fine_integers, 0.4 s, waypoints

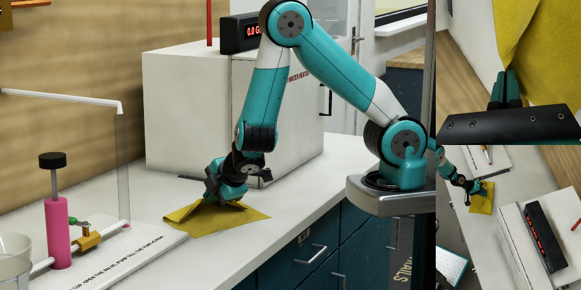R 582 -307 55, 25 -68 -69, -24 65 -72, 2. Camera 976 1261 610, -24 -93 -26, -97 26 -1
58172,-30655,5483,-4958,27217,-11619,228

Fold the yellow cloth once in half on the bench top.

56464,-26103,5278,-5171,28301,-9546,283
